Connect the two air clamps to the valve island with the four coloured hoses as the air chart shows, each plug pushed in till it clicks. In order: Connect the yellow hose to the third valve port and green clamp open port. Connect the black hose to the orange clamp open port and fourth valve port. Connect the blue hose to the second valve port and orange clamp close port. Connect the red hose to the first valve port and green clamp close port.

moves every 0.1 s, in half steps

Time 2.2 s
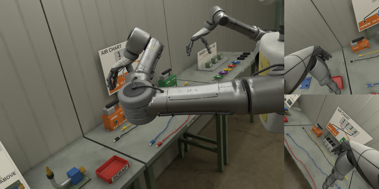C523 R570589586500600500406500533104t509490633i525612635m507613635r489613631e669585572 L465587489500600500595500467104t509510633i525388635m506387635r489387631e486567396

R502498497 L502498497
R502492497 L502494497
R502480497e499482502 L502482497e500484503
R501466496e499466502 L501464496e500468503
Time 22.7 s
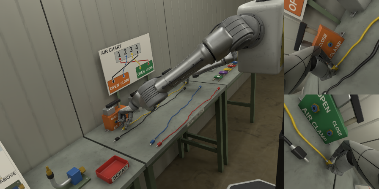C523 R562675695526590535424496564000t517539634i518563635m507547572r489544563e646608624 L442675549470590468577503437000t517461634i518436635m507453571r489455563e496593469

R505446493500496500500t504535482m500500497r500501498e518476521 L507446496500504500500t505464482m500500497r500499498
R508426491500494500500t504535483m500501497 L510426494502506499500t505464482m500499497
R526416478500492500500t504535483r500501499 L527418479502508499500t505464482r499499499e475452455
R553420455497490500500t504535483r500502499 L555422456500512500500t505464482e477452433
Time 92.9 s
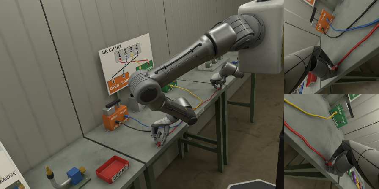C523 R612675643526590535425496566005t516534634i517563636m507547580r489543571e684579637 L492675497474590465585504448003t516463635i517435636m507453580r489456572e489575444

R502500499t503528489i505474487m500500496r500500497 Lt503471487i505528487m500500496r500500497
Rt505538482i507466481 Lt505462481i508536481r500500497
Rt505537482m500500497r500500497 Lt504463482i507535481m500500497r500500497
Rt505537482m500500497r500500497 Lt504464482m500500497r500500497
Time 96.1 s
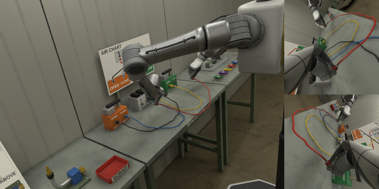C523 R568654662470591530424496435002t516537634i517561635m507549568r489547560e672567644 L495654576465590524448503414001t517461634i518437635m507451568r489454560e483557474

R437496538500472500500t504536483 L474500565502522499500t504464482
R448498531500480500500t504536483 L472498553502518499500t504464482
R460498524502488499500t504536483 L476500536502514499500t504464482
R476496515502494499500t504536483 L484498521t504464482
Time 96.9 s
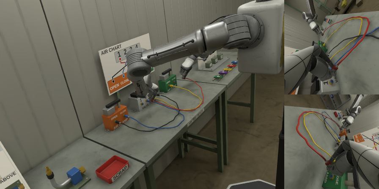C523 R555654671466591524437496423002t516537634i517561635m507549568r489547560e655572644 L488654589470591530436504423001t517461634i518436635m507451568r489454560e486562483

Rt504536483 Lt504465483
Rt504536483 Lt504465483
Rt504536483 L500498497500502500500t504465482
Rt504536483 Lt504465482
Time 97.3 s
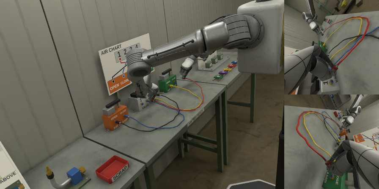C523 R555654671466591524437496423002t516537634i517561635m507549568r489547560e655572644 L488654589470591530436504423001t517461634i518436635m507451568r489454560e486562483

Rt504536483 Lt504465482
Rt504536483 Lt504465483
Rt504536483 Lt504465483
R496504501t504536483 L497504500t504465483
R490516506t504536483 L488516508t504465483e510532515
R479530513t504536483 L479530515500498500500t504465483e517546523
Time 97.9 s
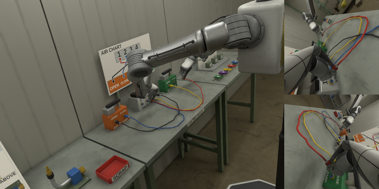C523 R554656672466591524437496423002t516537634i517561635m507549568r489547560e653574644 L487656590470591530436504424001t517461634i518436635m507451568r489454560e487564484

R472538519t504536483 L471538522t504465483e522552529
R468536522t504536483 L470536523t504465483e523550533
R473526521t504536483 L473528521t504465483e521538534
R479514515t504536483 L479514515t504465483i507536480e518528530
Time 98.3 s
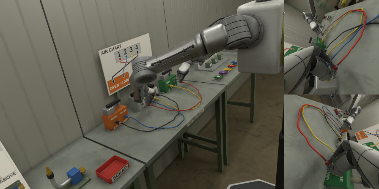C523 R548664676466591523437496423002t516537634i517561635m507549568r489547560e641581640 L481664595470591529436504423001t517461634i518436635m507451568r489454560e491573489

R485504510t504536483 L483504511t504465483e515522524
R490500506t504536483 L488500508498498501500t504465483e513516521
R491496505t504536483 L493500504t504465483e510512518
R494498502t504536483 L494498502500500500500t504465483e509510513
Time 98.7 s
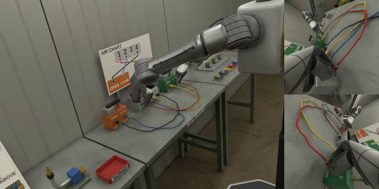C523 R545665679466591524437496423002t516537634i517561635m507549568r489547560e635584638 L478665598470591528437503423001t517461634i517436635m507451568r489454560e492576492

R494496500t504536483 L494498502t504465483
R494498500t504536483 L494498502t504465483
R494496502t504536482 L495498504t504465483
R496496501t504536482 L495496504t504465483
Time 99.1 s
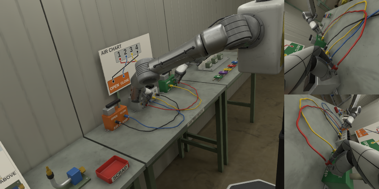C523 R544665680466591524437496423002t516537634i517561635m507549568r488547560e632584637 L477665599470591529436503423001t517461634i517437635m507451568r489454560e493576494

R496496498t504536483 Lt504465483
Rt504536483 L497498500t504465483
Rt504536483 Lt504465483
Rt504536483 Lt504465483
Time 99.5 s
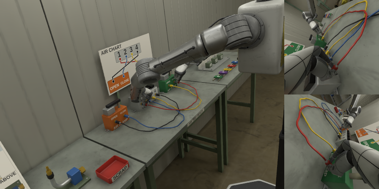C523 R544665680466591524437496423002t516537634i517561635m507549568r489547560e631585636 L476665599470591529436503423001t517461634i517437635m507451568r489454560e493577494

Rt504536483 Lt504465483
R494498500t504536483 L496498501t504465483
R491500502t504536483 L493500504t504465483
R488500505t504536483 L490500506t504465483
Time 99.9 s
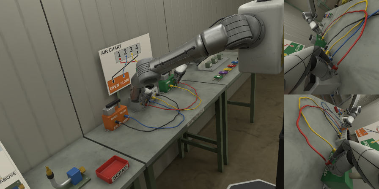C523 R543665681466591524437496423002t516537634i517561635m507549568r489547560e629585635 L476665599470591529437503423001t517461634i517437635m507451568r489454560e494577495

R488500505t504536483 L485502507t504465483
R488500508t504536483 L488502508t504465483
R487502506t504536483 L487502509t504465483
R485504505t504535483e450516469 L483502511t504465483
